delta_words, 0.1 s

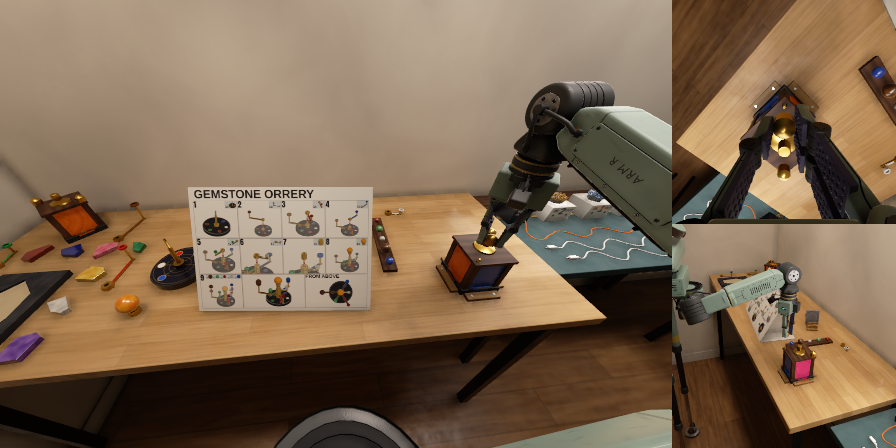R 335 316 359, 0 100 0, -78 0 63, 22. Base. Camera 514, 0 62 79, 100 0 0

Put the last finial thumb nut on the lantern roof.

R left 1 down 14 close 6 B500500500
